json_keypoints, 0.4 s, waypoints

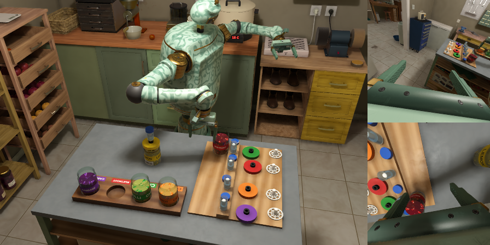R 319 -423 163, 1 -5 -100, -94 -35 1, 103. L 433 375 266, 61 -72 -34, -76 -65 1, 110. Base. Camera 939 -1508 1125, -45 68 -58, 84 53 -3
{"right": {"points": [317.6, -416.5, 282.4, 376.3, -401.4, 161.9, 261.1, -444.4, 163.2]}, "left": {"points": [360.8, 461.7, 306.5, 383.9, 333.3, 266.4, 483.0, 417.4, 264.8]}, "base": [0.0, 0.0, 0.000]}

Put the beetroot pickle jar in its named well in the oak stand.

{"right": {"points": [362.6, -312.0, 278.0, 416.5, -283.0, 157.9, 309.0, -342.6, 158.2]}, "left": {"points": [360.8, 461.8, 306.5, 383.8, 333.4, 266.4, 482.9, 417.5, 264.9]}, "base": [0.0, -0.1, 0.000]}
